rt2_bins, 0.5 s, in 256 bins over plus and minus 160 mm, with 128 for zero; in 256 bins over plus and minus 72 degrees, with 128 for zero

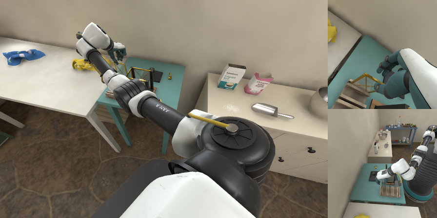R 701 -359 159, 4 -7 -100, 48 -87 9, 20, tips 15 29 125, 24 64 126, 6 65 125, -10 40 66, -22 39 59. Base. Head -47 51. Camera 75 -58 581, 38 -45 -81, -72 -69 5

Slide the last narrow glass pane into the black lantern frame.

0 130 124 108 128 128 128 255 128 132 128 128 123 128 128 123 128 128 128 128 128 128 128 128 128 128 128 128
